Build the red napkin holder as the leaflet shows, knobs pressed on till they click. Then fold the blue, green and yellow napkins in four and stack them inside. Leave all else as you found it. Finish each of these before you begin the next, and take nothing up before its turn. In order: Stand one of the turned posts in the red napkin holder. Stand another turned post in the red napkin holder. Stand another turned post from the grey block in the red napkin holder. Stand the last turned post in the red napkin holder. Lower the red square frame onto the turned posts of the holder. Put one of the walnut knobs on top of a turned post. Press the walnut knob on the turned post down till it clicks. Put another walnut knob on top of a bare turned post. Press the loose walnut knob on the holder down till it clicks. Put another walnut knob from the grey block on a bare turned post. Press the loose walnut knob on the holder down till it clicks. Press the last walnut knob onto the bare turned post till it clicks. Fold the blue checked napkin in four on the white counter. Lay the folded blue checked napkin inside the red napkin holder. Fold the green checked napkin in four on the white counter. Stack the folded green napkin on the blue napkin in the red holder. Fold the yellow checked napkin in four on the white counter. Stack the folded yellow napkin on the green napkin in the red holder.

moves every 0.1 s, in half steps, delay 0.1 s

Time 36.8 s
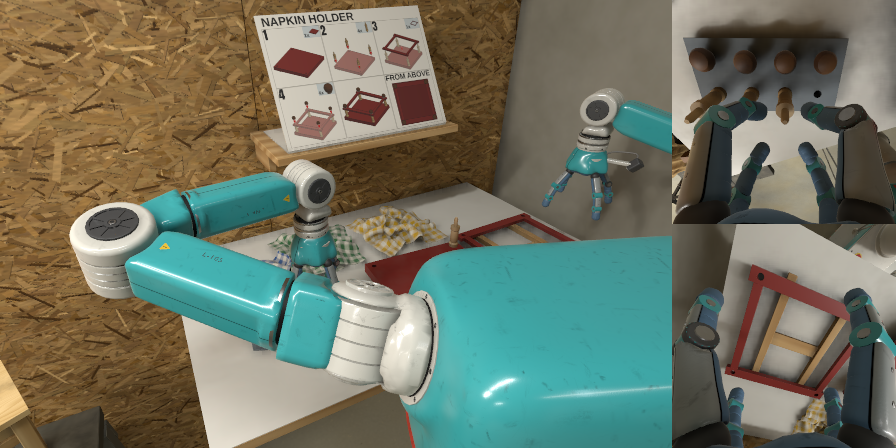C529 R636608469500600500400500496126t500427623i572500623m500572623r428500623e681573415 L486619407499600500569500572045t500530623i529500623m500471623r470500624e430566362

L500530497
L500536497
L501540499
L501538499499500499500
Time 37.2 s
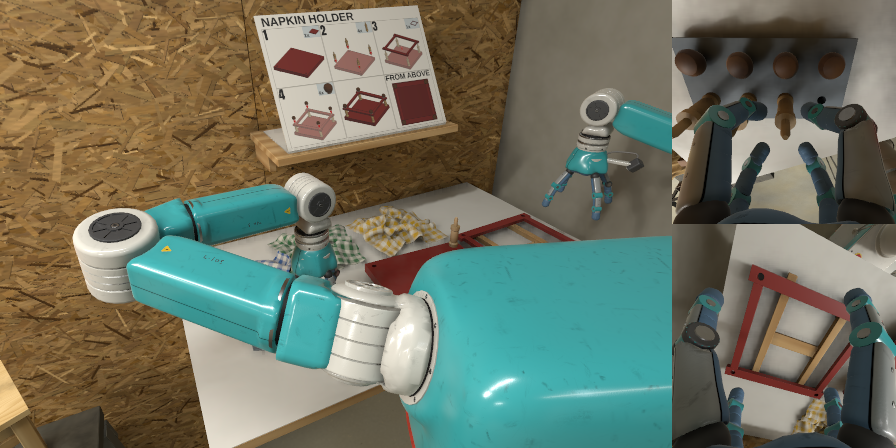C529 R636608469500600500400500496126t500427623i572500623m500572623r428500623e681573415 L486625407499600500569500572045t500530623i529500623m500471623r470500624e429568362

L501532499
L500528497
L500520497
L499510499
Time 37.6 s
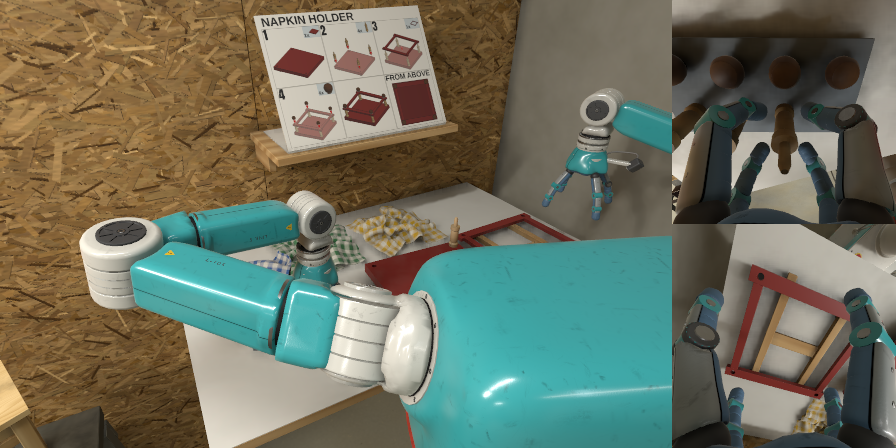C529 R636608469500600500400500496126t500427623i572500623m500572623r428500623e681573415 L486633407500600499569500572045t500530623i529500623m500471623r470500624e429571364

L500502500
hold
L500498497
hold
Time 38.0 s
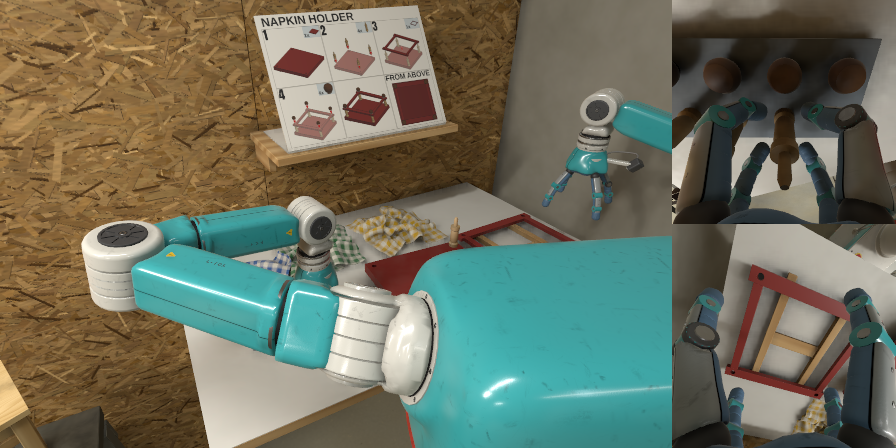C529 R636608469500600500400500496126t500427623i572500623m500572623r428500623e681573415 L486635407500600500569500572045t500530623i529500623m500471623r470500624e429572364

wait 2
Lt500494500i495500500m500505500r506500500
hold
Lt500494500i495500500r506500500
Lt500494500i495500500m500505500r506500500
Lt500494500i495500500m500505500r506500500
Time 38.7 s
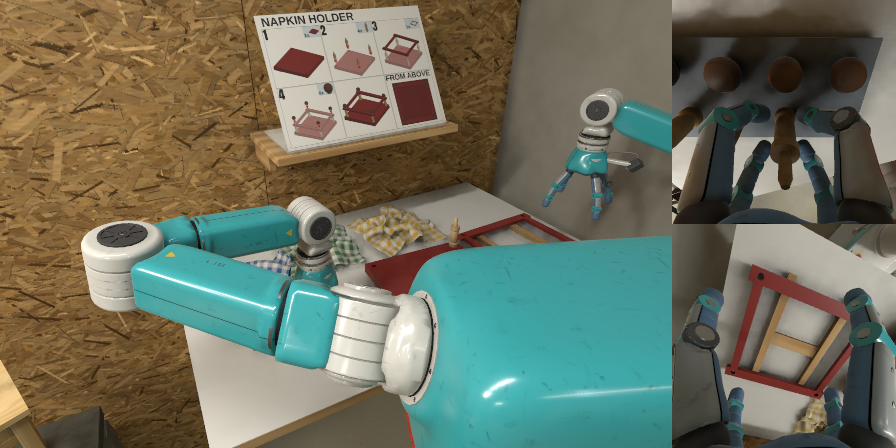C529 R636608469500600500400500496126t500427623i572500623m500572623r428500623e681573415 L486635407500600500569500572035t500524623i525500623m500475623r476500624e429572364

Lt500494500i495500500m500505500r506500500
Lt500494500i495500500m500505500r507500499
Lt500494500i495500500m500505500r507500499
Lt500494500i495500500m500505500r506500500
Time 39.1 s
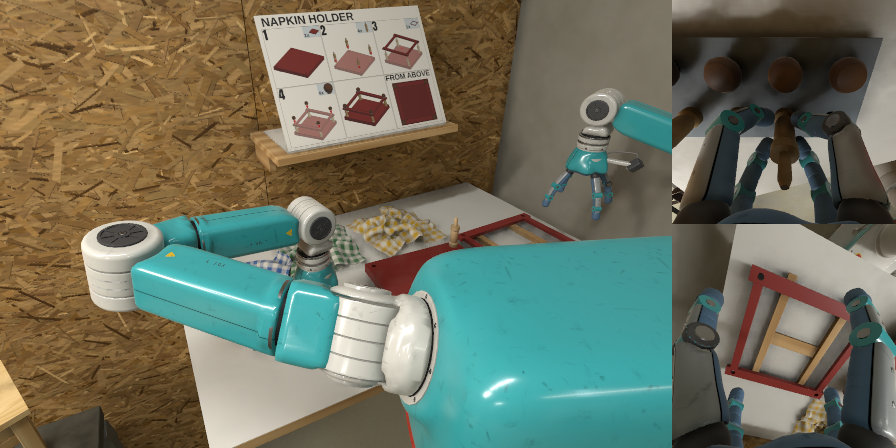C529 R636608469500600500400500496126t500427623i572500623m500572623r428500623e681573415 L486635407500600500569500572024t500517624i520500623m500480623r481500624e429572364

Lt500494500i495500500m500505500r505500500
Lt500498499i499500499m500501499r501500499
Lt500485491i479500488m500521488r521500487
Lt500472477i462500468m500538468r538500466
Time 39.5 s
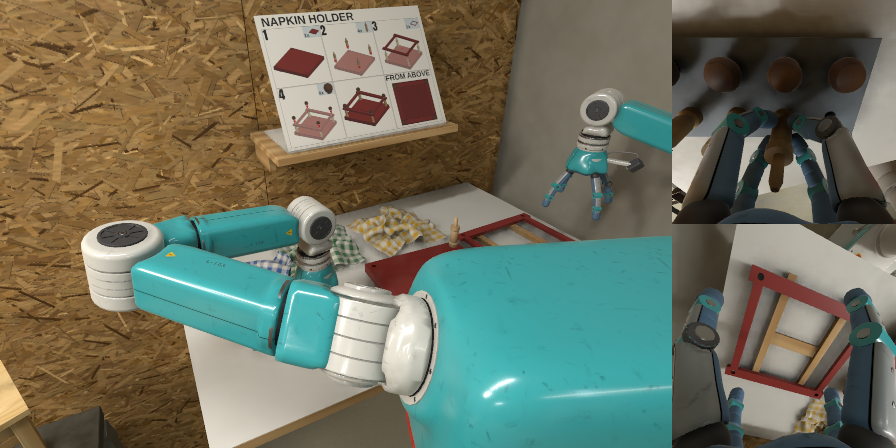C529 R636608469500600500400500496126t500427623i572500623m500572623r428500623e681573415 L486635407500600500569500572018t500514625i517500624m500482624r485500624e429572364

Lt500464465i455500449m500546449r544500447
Li456500451m500545450r543500449
Lt500466468m500544452r543500451
Li457500452
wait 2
L499494499
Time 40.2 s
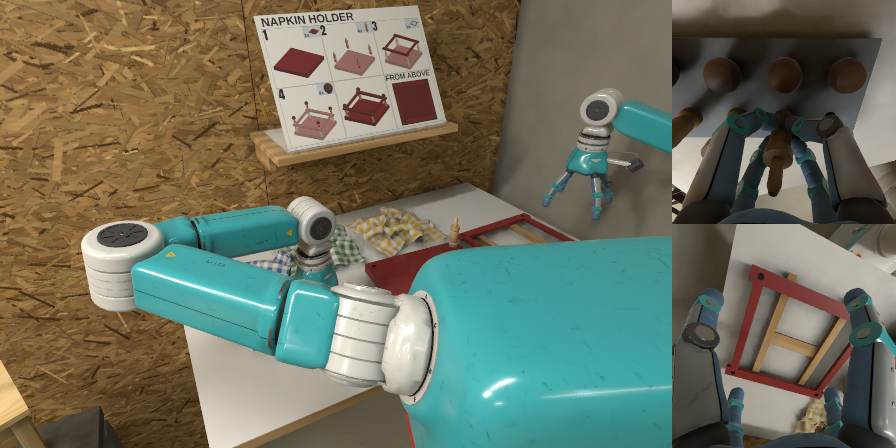C529 R636608469500600500400500496126t500427623i572500623m500572623r428500623e681573415 L486635407500600500569500572014t500511622i515500622m500484622r487500622e429572364

L499490499
L501484499
L501478499
L500470500
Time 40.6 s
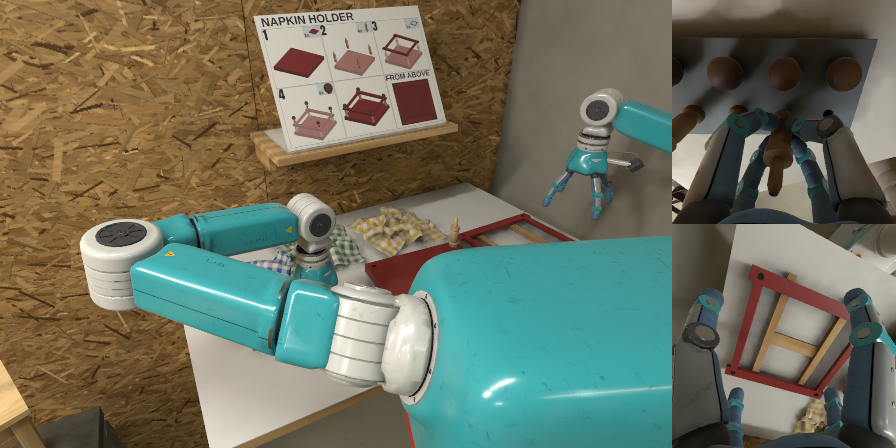C529 R636608469500600500400500496126t500427623i572500623m500572623r428500623e681573415 L486633407500600500569500572014t500511622i515500622m500484622r487500622e429571364

L500462500
L501452499
L506446500503500500500
L519450503
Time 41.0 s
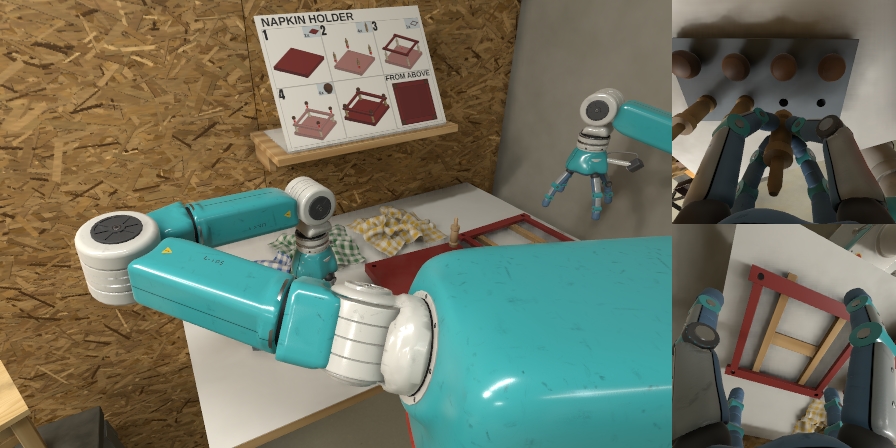C529 R636608469500600500400500496126t500427623i572500623m500572623r428500623e681573415 L486623408500600500569500572014t500511622i515500622m500484622r487500622e429567363

L536458508500500500500e513496539
L557472515
L573484518
L582492521
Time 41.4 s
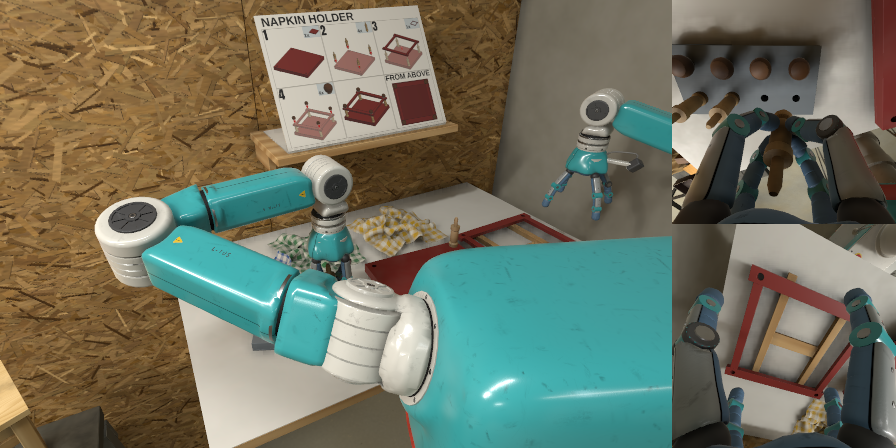C529 R636608469500600500400500496126t500427623i572500623m500572623r428500623e681573415 L498617411500600500569500572014t500511622i515500622m500484622r487500622e434569376

L584494521
L587494521
L587492521
L584494521
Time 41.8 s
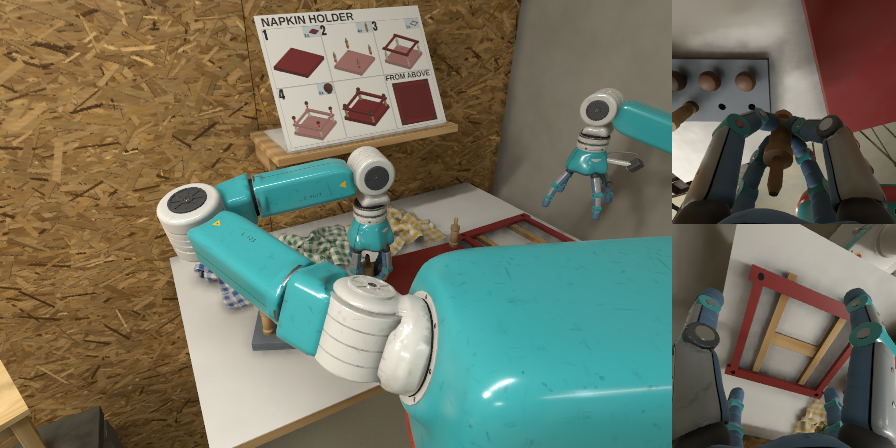C529 R636608469500600500400500496126t500427623i572500623m500572623r428500623e681573415 L517616416500600500569500572014t500511622i515500622m500484622r487500622e448572396

L584494521
L586494516e575498558
L585496514e578494551
L587500509
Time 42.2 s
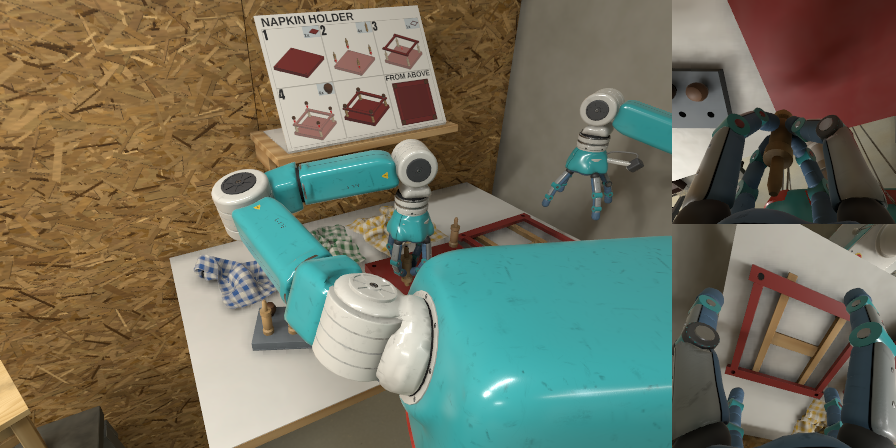C529 R636608469500600500400500496126t500427623i572500623m500572623r428500623e681573415 L535615420500600500569500572014t500511622i515500622m500484622r487500622e464572409

L588502505i457499452m500544451r543499451
L588502502
L586502501
L586504501
